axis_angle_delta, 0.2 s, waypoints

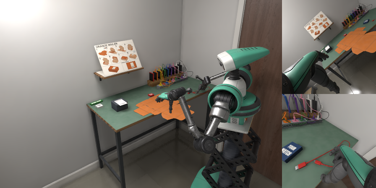R 445 -530 879, 41 7 -91, 17 -99 0, 48, tips 15 4 124, 15 90 124, 6 44 74, -10 40 66, -21 39 60. L 370 341 1129, 24 -13 -96, -84 46 -27, 96, tips 15 12 123, 21 -106 124, 4 -106 125, -13 -107 122, -28 -104 102. Base. Camera -178 1393 1763, 52 -74 -42, -83 -56 -4

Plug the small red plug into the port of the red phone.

right position: 0.7 1.0 0.2; rotation: 0.97 0.13 0.22 2.3; gripper: 4.8; thumb: 0.0 0.0 0.0; index: 0.0 -0.1 -0.1; middle: 0.0 0.0 0.0; ring: 0.0 0.0 0.0; little: 0.0 0.0 0.0
left position: 0.0 0.0 0.0
base: 0.0 0.0 0.0
